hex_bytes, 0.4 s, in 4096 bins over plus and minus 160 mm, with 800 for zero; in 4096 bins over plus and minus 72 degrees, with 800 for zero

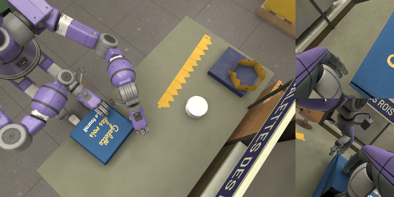R -221 929 271, 26 94 -20, 75 -33 -57, 48, tips 15 15 125, 21 76 126, 4 79 125, -13 72 122. L -53 964 191, 0 100 0, -40 0 92, 48, tips 15 -15 124, 21 -78 126, 4 -78 125, -12 -79 121. Base. Camera 1018, 0 95 32, 100 0 0

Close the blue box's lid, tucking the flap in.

7FF7BE8A38C67FC7FE9617FC8407F87FF7DE7FD80A7F47FE8008008008008008008008008007E7800800800800800800800800800800800800800800800
